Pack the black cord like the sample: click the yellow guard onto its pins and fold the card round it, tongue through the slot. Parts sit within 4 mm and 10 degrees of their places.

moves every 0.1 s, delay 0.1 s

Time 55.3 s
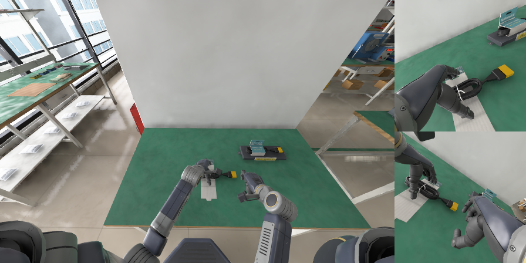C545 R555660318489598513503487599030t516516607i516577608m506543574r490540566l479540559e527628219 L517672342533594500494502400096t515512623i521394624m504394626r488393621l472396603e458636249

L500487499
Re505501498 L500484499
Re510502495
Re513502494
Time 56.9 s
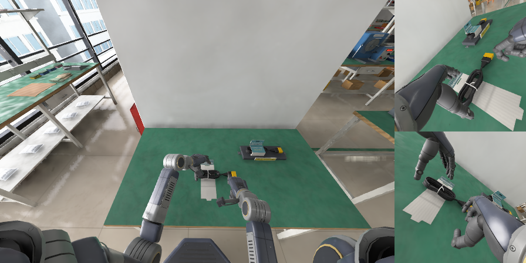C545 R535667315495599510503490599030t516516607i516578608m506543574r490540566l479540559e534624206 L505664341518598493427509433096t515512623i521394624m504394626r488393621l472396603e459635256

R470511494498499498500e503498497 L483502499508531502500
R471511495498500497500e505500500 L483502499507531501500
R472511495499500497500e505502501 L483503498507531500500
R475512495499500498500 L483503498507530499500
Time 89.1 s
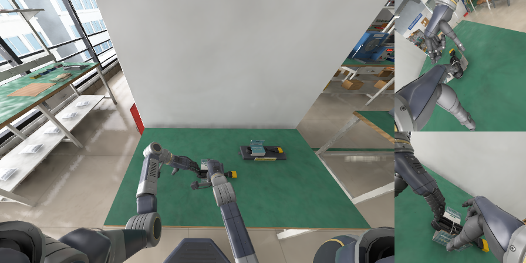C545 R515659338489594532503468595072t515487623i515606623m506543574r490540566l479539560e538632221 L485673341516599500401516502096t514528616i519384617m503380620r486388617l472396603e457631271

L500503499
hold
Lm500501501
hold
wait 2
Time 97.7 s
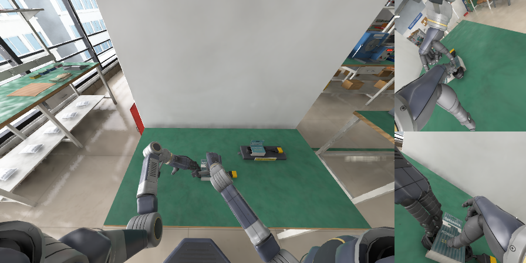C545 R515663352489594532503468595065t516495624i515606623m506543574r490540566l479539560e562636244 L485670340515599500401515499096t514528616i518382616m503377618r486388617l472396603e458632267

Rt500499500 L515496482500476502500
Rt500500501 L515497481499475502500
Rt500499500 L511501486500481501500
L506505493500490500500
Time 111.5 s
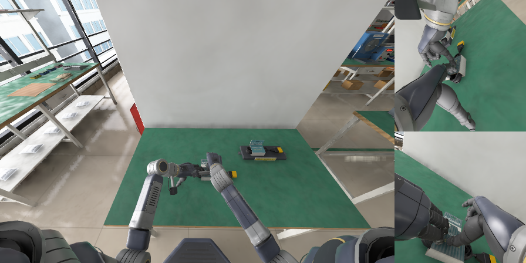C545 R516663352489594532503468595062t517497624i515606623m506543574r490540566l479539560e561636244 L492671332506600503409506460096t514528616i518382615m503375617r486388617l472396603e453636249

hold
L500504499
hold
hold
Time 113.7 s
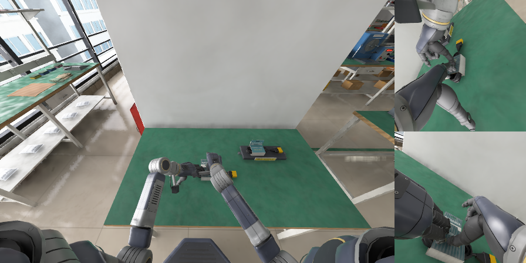C545 R515663352489594532503468595062t517497624i515606623m506543574r490540566l479539560e561636244 L491671332503600502409503460096t514528616i518380613m502372615r486389616l472396603e453636250

hold
Lr500501499
hold
hold
hold
hold
hold
hold
hold
Lm500502501
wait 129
R500497500t499507501i500485502
R500492500500500500500t499511495i500482498
R500491504499498499500t498511490i500485495
R501493507497497498500t499510485i501487484
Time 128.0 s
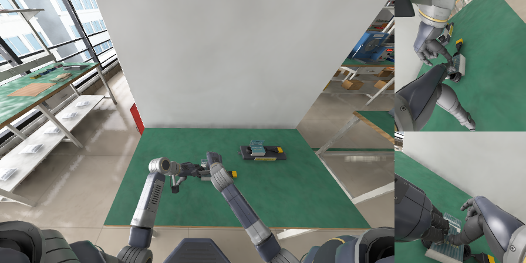C545 R516661352489595531502469595042t516508620i515587622m506543574r490540566l479539560e564635247 L491671332503600502409503460096t514528616i518380613m503372615r486389616l472396603e453636250

R501498508496496498500t500509486i501489485
R501502508496496499500t501513491i501490490
R501503507496496498500t501511496i501490497 L500504498
R501503507496497498500t501512499i501488500 L499506498
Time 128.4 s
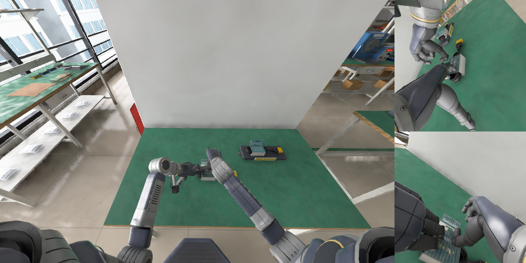C545 R516661356491597524495475597021t517522607i517573608m506543574r490540566l479539560e571633257 L491671331503600502409504460096t514528616i518380613m502372615r486389616l472396603e453636249

R501503507496497498500i502488500 L499508498m500501501
R501503507496496498500i501495500e511491520 L499508498
R501504508496496498500t500503500i500496500 L499508498m500502502r500501500
R501504508496496498500t500495499i500498499
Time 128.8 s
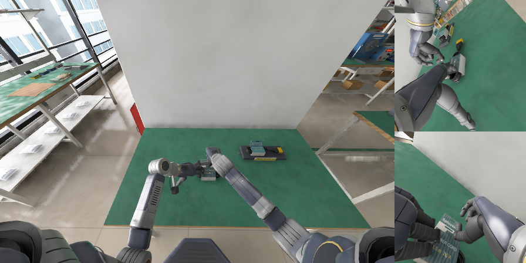C545 R517664360493598517489483598007t517531607i518562608m506543574r490540566l479539560e575629266 L491672332504600503409505460096t514528616i518380613m502371614r486388615l472396603e453636249

R501504508497496498500t500498499i501494498m500500498r500500498l500501499 Li500499499m500503502r500502500
R501504508497497498500t500502500i500499500m501500500r500501500l500501500 Lm500502502
R501504508496497498500t500503501m500500501r500500501 Li499499498m500502501r500501500
R501503507496496498500t500504500r500500501l500500501 Lr500501499
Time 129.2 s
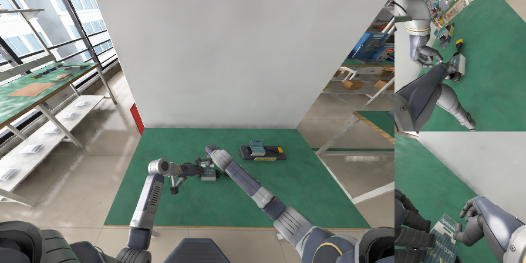C545 R517665362495599512484488598006t517530607i518561608m506543574r490541566l478540559e577626273 L491672332505600503409505460096t514528616i518379612m503370614r486388614l472396603e452636249

R501504507496496498500t500502499i500497499m500501500l500499500
R501505508496496497500t500502500i500499500m500501500 Li500499500m500503502
R501507508496497497500i500501500
R501510508495497498500 Lm500502502r500501499
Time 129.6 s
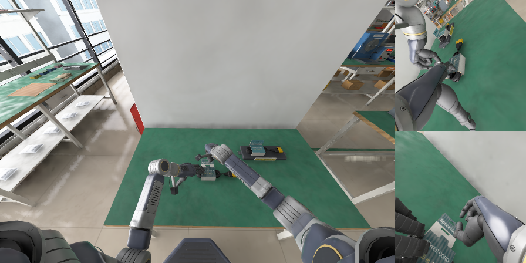C545 R517668366499600504478496597005t517533607i518561608m506544574r490540566l478539559e578622280 L491672332504600503409505460096t514528616i517378611m503370613r486388613l472396603e452636249

R501515507494498498500i500501500
R501518505494499498500 Lm500501501
R500518503496500499500 Lm500502502
R500516502497500499500
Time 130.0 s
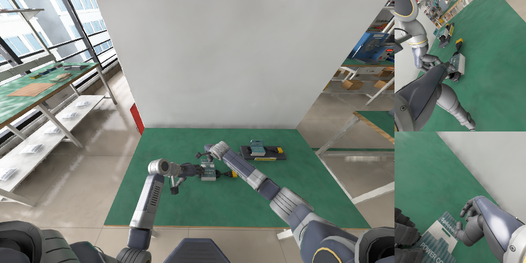C545 R518676368501600496476504597005t517533607i518561608m506544574r490540566l478539559e575619284 L491672331504600503409505459096t514528616i517378611m503369612r486389612l472396603e452636248

R501514500e498497505 Lm500502502
R501511500 Li500499499r500500499
R501508500 Li500499498
R500504499
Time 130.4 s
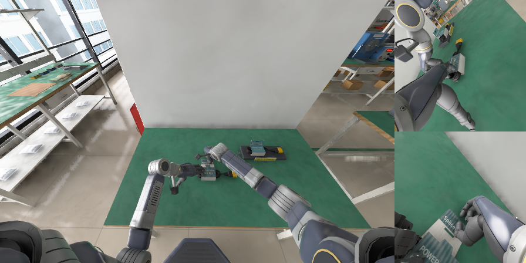C545 R518680368502600495476505597004t517533607i518561607m506544574r490540566l478539559e574619286 L491672331504600503409505459096t514528616i517377610m502368612r486389611l472396603e452636249

hold
Lm500502501
hold
Ri499500501
hold
R501503497 Lr500501499
R501503495 Lm500501502
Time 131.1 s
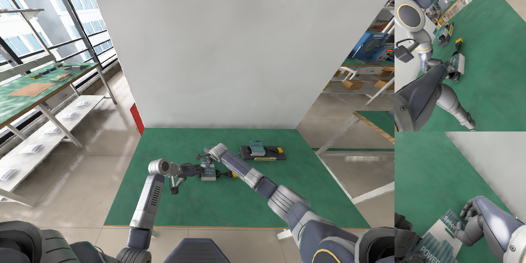C545 R518680368501600496476504597004t517533606i518561607m506544574r490540566l478539559e575619285 L491672331504600502409504459096t514528616i517377609m502368611r486390611l472396603e453636249

R501503493
R501503492t501500500i500500501 Lm500502502
R501502494
R501501495 Lm500504502r500500499
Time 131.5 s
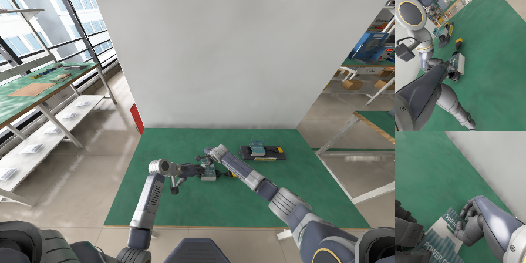C545 R518680366501600496476504597005t518533606i518562608m506544574r490540566l478539559e575620284 L491673331504600502409504459096t514528616i517377609m502366611r486390610l472396603e452636249

R501500496
R501498497t499500500 Li500499499
R500496498
R500494498i500497499 Li499499499m500503502
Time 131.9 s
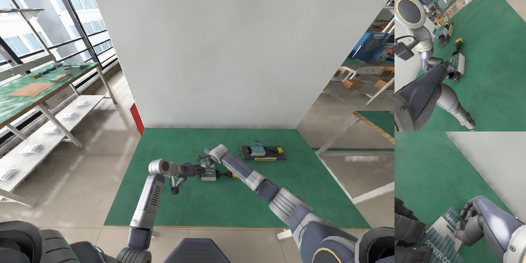C545 R518679366502600495476505597005t517533606i518563609m506544574r490540566l478539559e575620283 L491673331504600502409504460096t514528616i517376608m502366610r486390609l472396603e452636248

R500491497i500496499
R500489497i500496498
R500487495499500500500
R500486493498500500500i501495497
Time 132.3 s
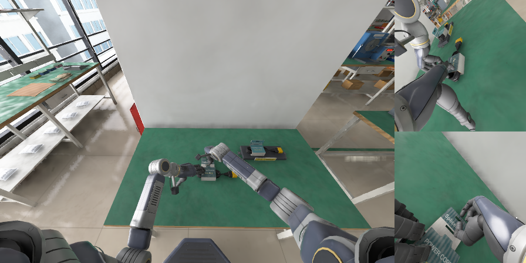C545 R518674365502600494476506597005t517533606i517563609m506544574r490540566l478539559e576620283 L491673331503600502409504460096t514528616i516376608m502366610r486390609l472396603e452636248

R500485491497499499500 Lm500502502r500501500
R499484488496499499500i501494497
R499484485495500498500
R499485484493500498500 L500503499r500500499
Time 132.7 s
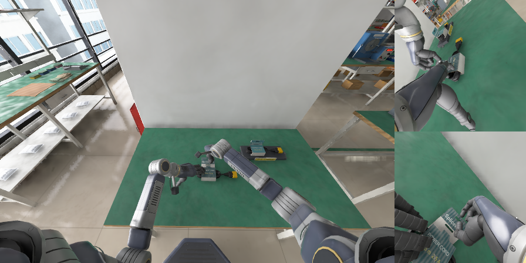C545 R518667361503599490476511597004t517533606i518560607m506544574r490540566l478539559e577619284 L491673331503600502409504460096t514528616i516376608m503365610r486391609l472396603e452636248

R499489484492500498500
R499492484492500498500e502494507 Lr500500499
R499495486493500498500i499500501
R500496488494500499500
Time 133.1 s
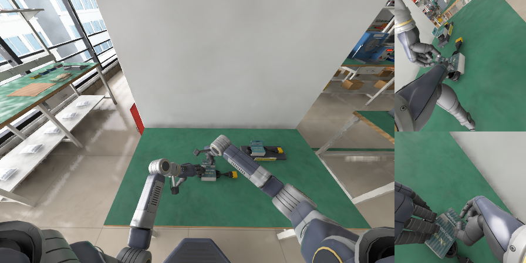C545 R518663353506597478477523595003t517534606i518558607m506544574r490540566l478539559e578617286 L491673331503600502409504460096t514528616i516375608m503365610r486391608l472396603e453636249

R500497490495499499500i499501501
R500498491496500499500i499501501
R500499492497500499500i499502501
R500500492497500499500
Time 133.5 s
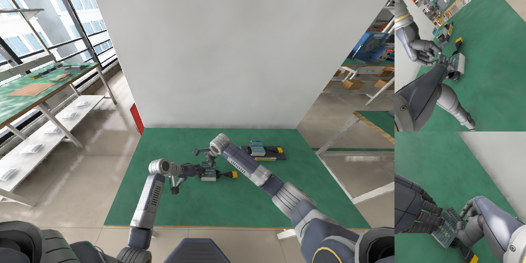C545 R518663350507596473477528593003t517533606i518560608m506544574r490540566l478539559e578616287 L491673331503600502409504460096t514528616i516375608m503365610r486391608l472396603e453636249

R500500493497500499500
R500499493
hold
hold
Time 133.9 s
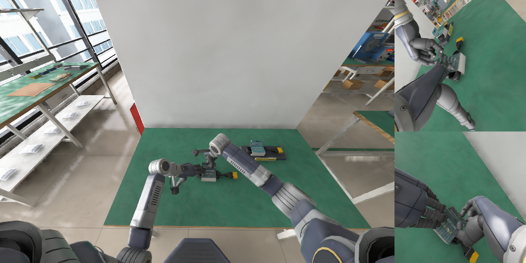C545 R518662348508595470477531592004t517533606i518562608m506544574r490540566l478539559e578617286 L491673331503600502409504460096t514528616i516375608m503364609r486391608l472396603e452636249

R500500499
hold
Li500499499
Ri500499499
R500500498 Li500499499
R500500496 L499503498
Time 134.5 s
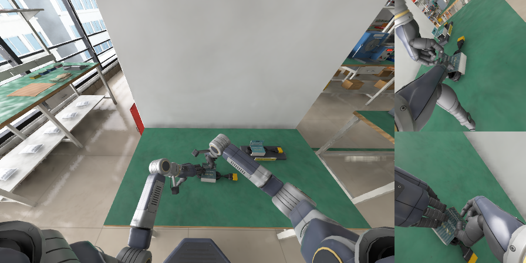C545 R518663347508595470477531592004t517533606i518561608m506544574r490540566l478539559e578617286 L491673331503600502408503460096t514528616i516374607m503364609r486391608l472396603e452636249

R499499494i500498499 L499503497
R499499493
R499500493 L499502497
R499500495
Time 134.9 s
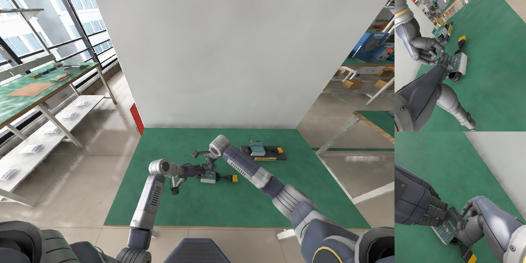C545 R517663345508595470477531592004t517533606i518561608m506544574r490540566l478539559e578618285 L491673330503600502408503460096t514528616i516374607m503364609r486391608l472396603e452636248

Lm499503502
hold
hold
R500499498 L499500499
L500498499
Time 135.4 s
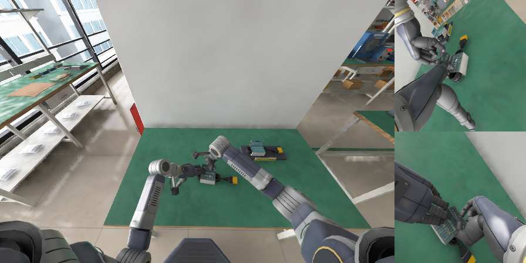C545 R517663345508595470477531592004t517533606i518561608m506544574r490540566l478539559e578618284 L491673330503600501408503460096t514528616i516374607m503364609r486391608l472396603e452636248

L500496499m500503502
R500500500500500500500i500498500 L500496499
L500497500
Ri500501500
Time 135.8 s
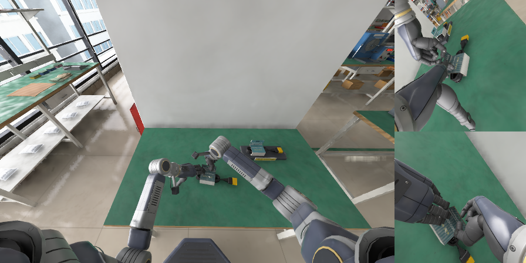C545 R517663345508595470477531592003t517533606i518560608m506544574r490540566l478539559e578618284 L491671330502600501409502460096t514528616i516374607m503367611r486391608l472396603e452636249

R500499499i500501500 L500499499
hold
hold
hold
L498495496500505501500
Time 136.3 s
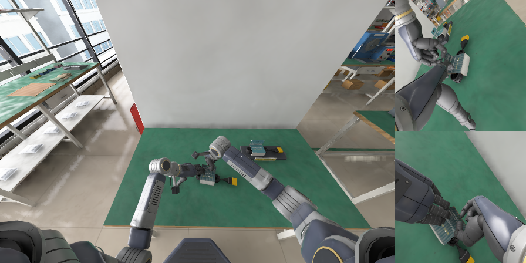C545 R517663345508595470477531592004t517533606i518560608m506544574r490540566l478539559e578618284 L491671330501600500408501461096t514528616i516374607m503367611r486391608l472396603e453636249

L498491493499508501500
L501492485499502502500
L505496475499493502500
L509498465499484502500
